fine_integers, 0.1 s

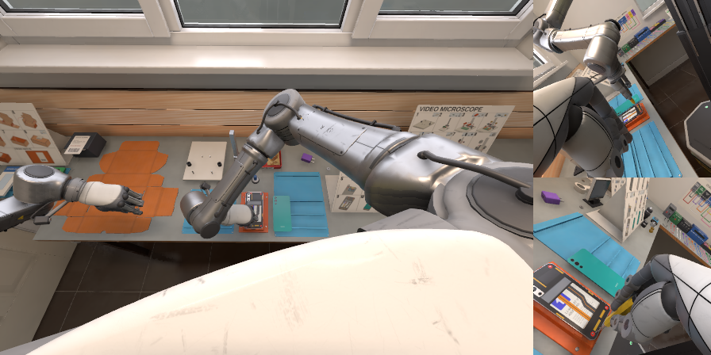R 362 -13 122, 1 -4 -100, -23 -97 3, 4, tips 17 42 133, 26 62 135, 7 62 135, -11 36 73. L 452 302 240, -9 -29 -95, 30 91 -30, 0, tips 23 -48 87, 19 -50 134, 6 -47 80, -11 -44 71. Base. Head -18 60. Camera 119 -18 837, 47 -16 -87, -31 -95 0
36178,-1308,12172,30850,-3585,260,380,1732,4227,13263,2561,6205,13478,692,6248,13452,-1054,3575,7276,45202,30165,24009,-4825,-30223,4641,0,2253,-4779,8653,1877,-5041,13408,622,-4665,7991,-1066,-4352,7107,0,0,0,-3152,10462

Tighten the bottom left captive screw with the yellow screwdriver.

36439,-985,12001,30621,-3565,59,0,2081,6055,12529,2395,5244,13149,639,5263,12992,-1055,3569,7277,45180,30206,24003,-4824,-30225,4643,0,2300,-4784,8657,1762,-5127,13435,622,-4666,7983,-1064,-4353,7099,1,-3,0,-3127,10462
